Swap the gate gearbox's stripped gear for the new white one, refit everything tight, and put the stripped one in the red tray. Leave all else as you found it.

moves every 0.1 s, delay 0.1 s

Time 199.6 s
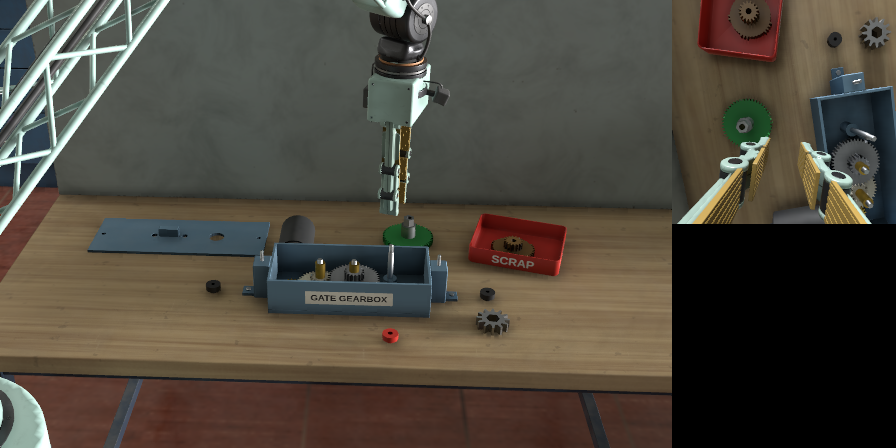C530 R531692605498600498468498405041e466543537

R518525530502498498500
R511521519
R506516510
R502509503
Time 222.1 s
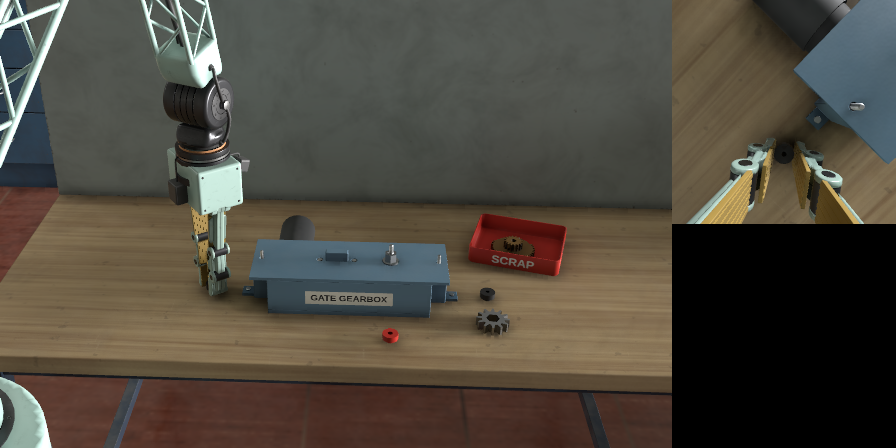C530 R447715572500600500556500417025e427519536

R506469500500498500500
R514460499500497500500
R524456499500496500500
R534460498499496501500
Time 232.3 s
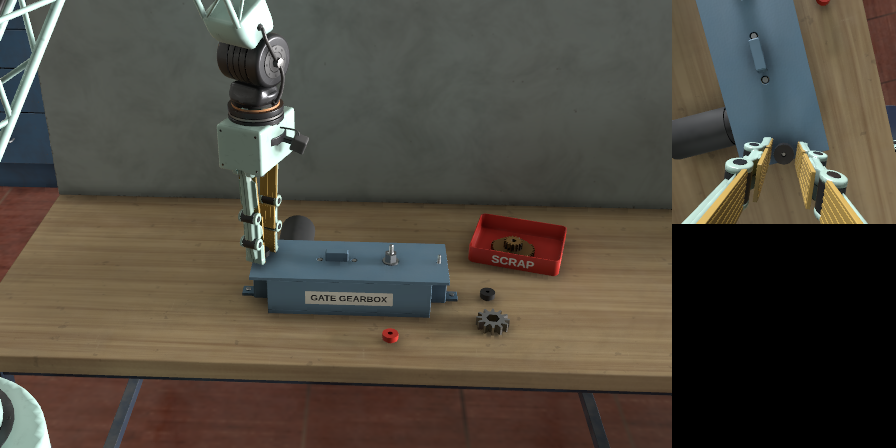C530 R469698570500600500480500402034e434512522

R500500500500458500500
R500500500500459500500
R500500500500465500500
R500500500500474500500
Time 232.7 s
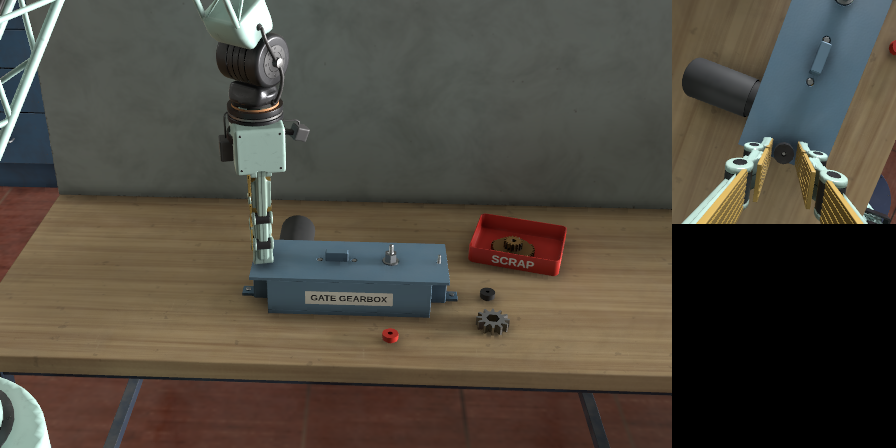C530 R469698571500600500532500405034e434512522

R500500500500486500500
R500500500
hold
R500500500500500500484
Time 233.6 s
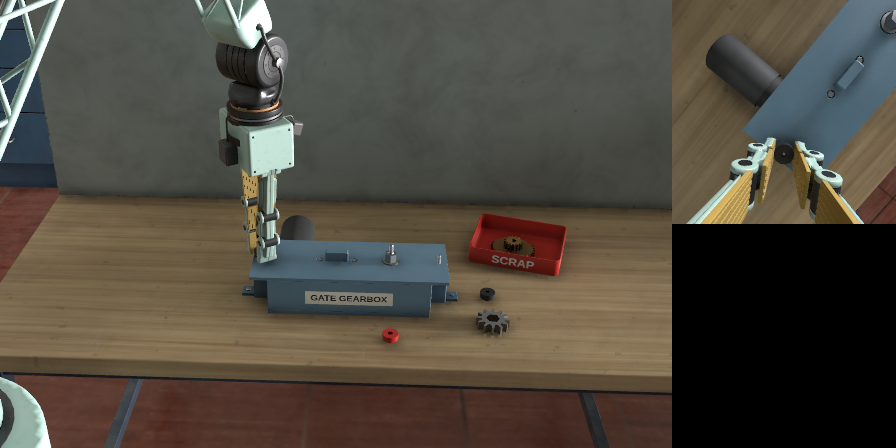C530 R469698571500600499549499413025e433512522

R500500500501502500500
R500500500501510500490
R500499500500520501500
R500499500499530501500
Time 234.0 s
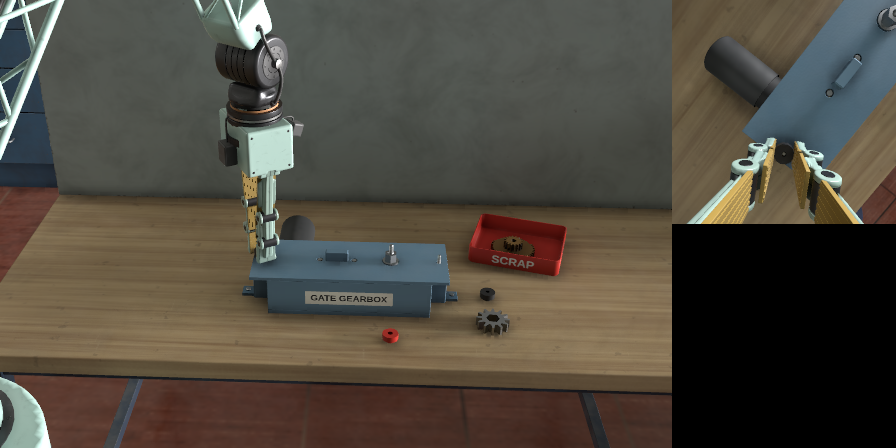C530 R469698570500600501540501408024e434512521

R500499500500538500500
R500499500500542499500
R500499500500542500500
R500499500500542501500
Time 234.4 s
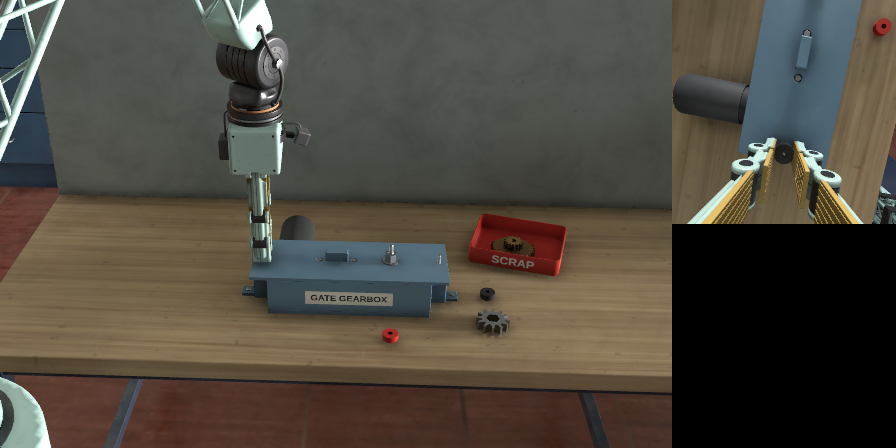C530 R469698571500600500486500401024e434512522

R500499500500543500500
R500499500500543500500
R500499500500542500500
R500499500500542500500
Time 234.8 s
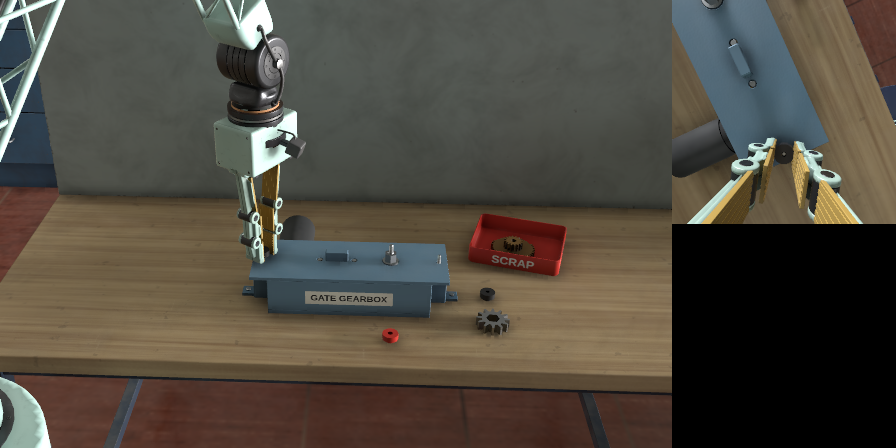C530 R469698571500600500430500428024e434512522

R500499500500542500500
R500499500500543500500
R500499500500543500500
R500499500500543500500
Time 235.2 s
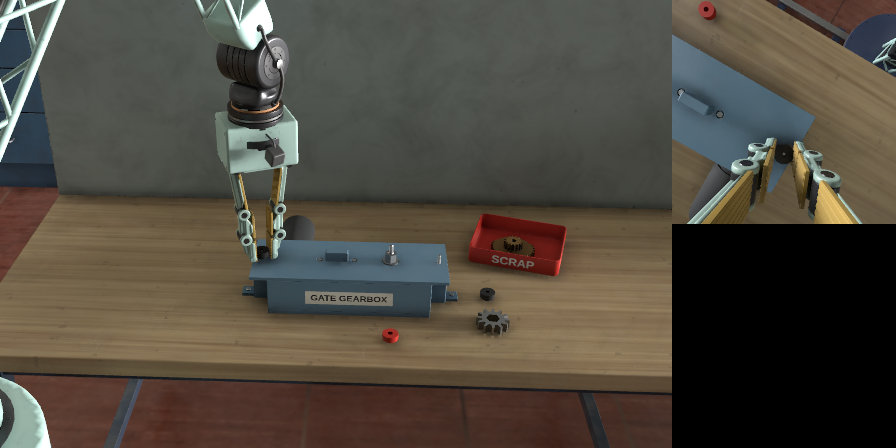C530 R469699571500600500402500483024e434512522

R500499500500542500500
R500499500500542500500
R500499500500542500500
R500499500500543500500
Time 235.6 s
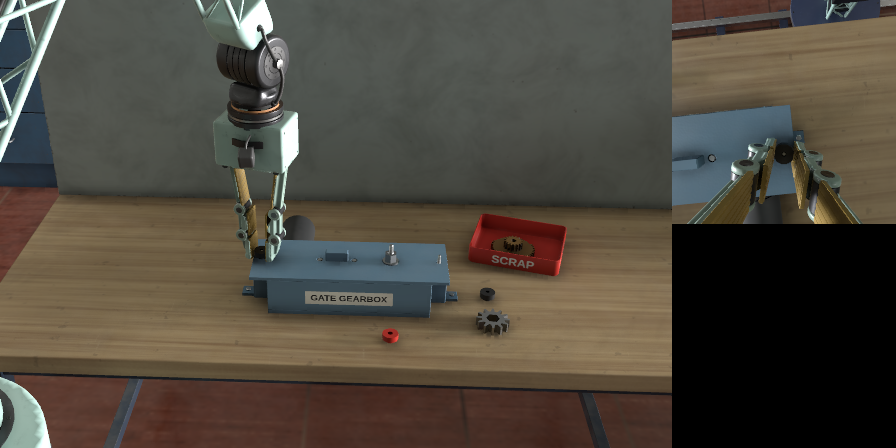C530 R469699571500600500410500543024e434512522

R500499500500543500500
R500499500500542500500
R500499500500542500500
R500499500500542500500
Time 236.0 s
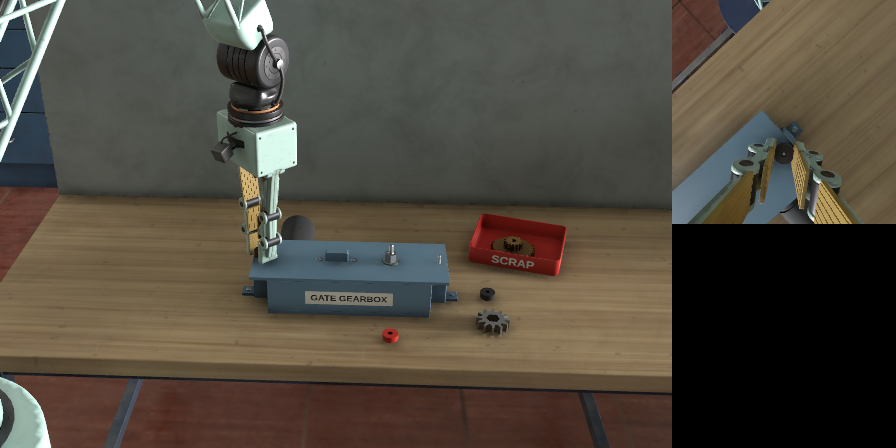C530 R469699571500600500452500588024e434512522

R500499500500543500500
R500499500500543500500
R500499500500542500500
R500499500500542500500
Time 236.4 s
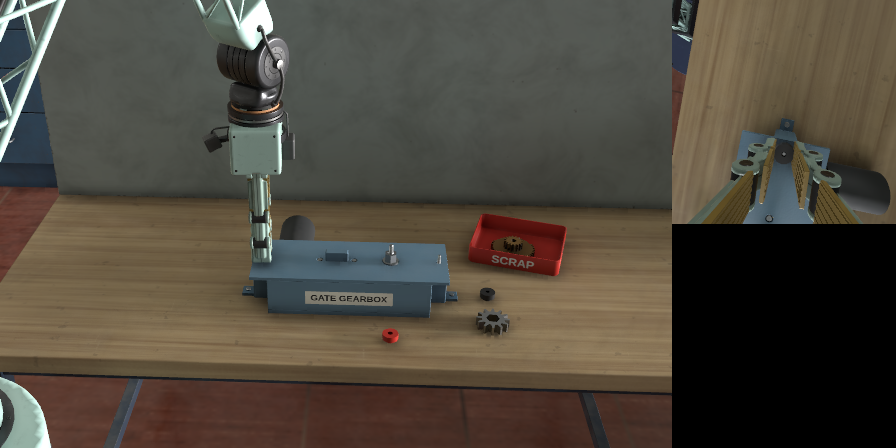C530 R469699571500600500513500599024e434512522

R500499500500543500500
R500499500500543500500
R500499500500542500500
R500499500500542500500
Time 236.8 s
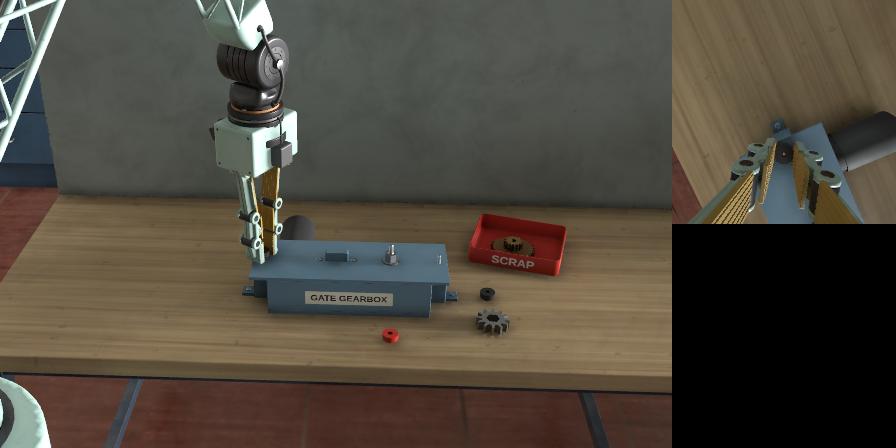C530 R469699571500600500568500573024e434512522

R500499500500542500500
R500499500500543500500
R500499500500543500500
R500499500500543500500
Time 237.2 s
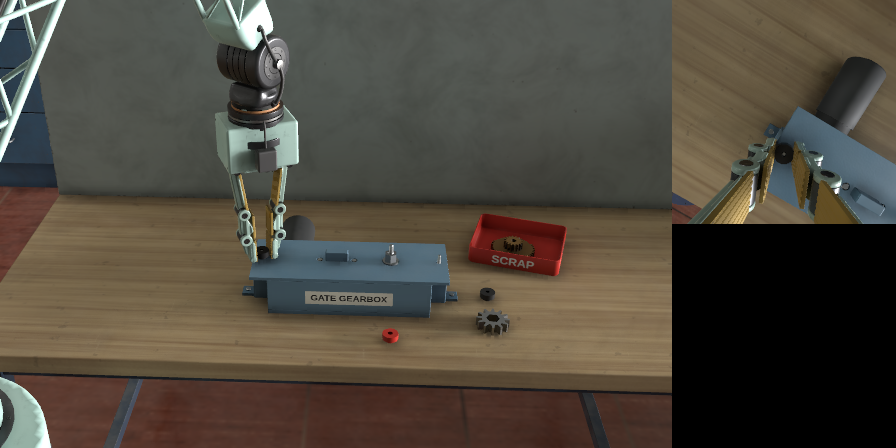C530 R469699571500600500599500511024e434512522

R500499500500541500500
R500499500500534500500
R500499500500526500510
R500499500500515500509
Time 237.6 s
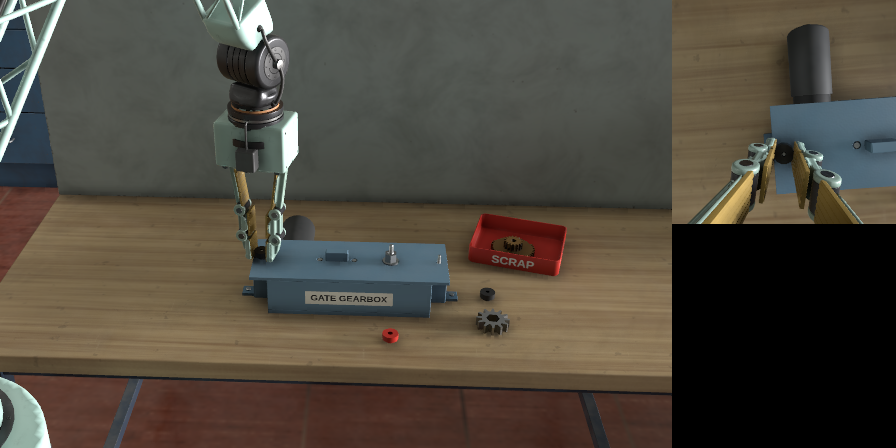C530 R469699571500600500594500466024e434512522

hold
hold
hold
hold
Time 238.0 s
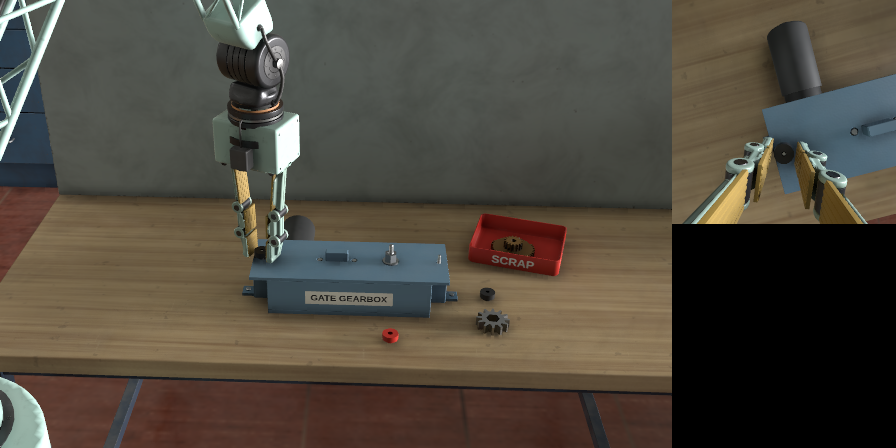C530 R469698571500600500590500457033e434512522

hold
hold
R500500500500490500500
R500500500500479500500
R500500500500468500500
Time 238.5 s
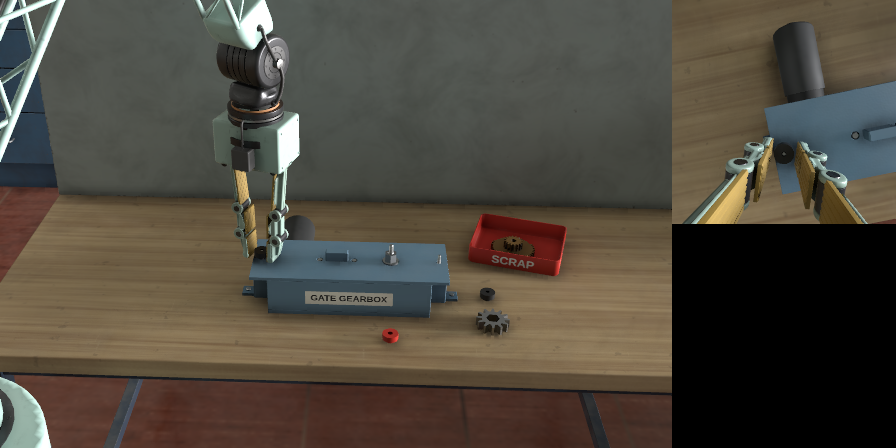C530 R469698571500600500596500471033e434512522

R500500500500462500500
R500500500500458500500
R500500500500458500500
R500500500500458500500
